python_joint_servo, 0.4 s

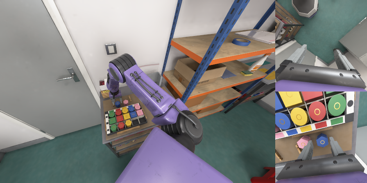R joints 117 3 -10 81 24 -43 29, 556 -329 850, -1 0 -100, 58 82 0, 56. L joints 165 -14 -38 99 49 -94 -12, 430 402 1227, 0 0 -100, 0 100 0, 94. Torso joints 791. Base. Head -50 47. Camera 102 -62 1507, 44 -53 -73, -77 -64 0
right.servo_j([2.035, 0.055, -0.176, 1.410, 0.418, -0.751, 0.500])
right.gripper.move(0.056)
left.servo_j([2.878, -0.240, -0.669, 1.720, 0.847, -1.635, -0.210])
left.gripper.move(0.094)
torso.move(0.791)
base.move(0.000, 0.000, 0.000)
head.move(-0.881, 0.812)

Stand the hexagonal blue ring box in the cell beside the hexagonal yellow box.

right.servo_j([2.002, 0.056, -0.178, 1.372, 0.424, -0.748, 0.517])
left.servo_j([2.877, -0.241, -0.668, 1.720, 0.847, -1.636, -0.209])
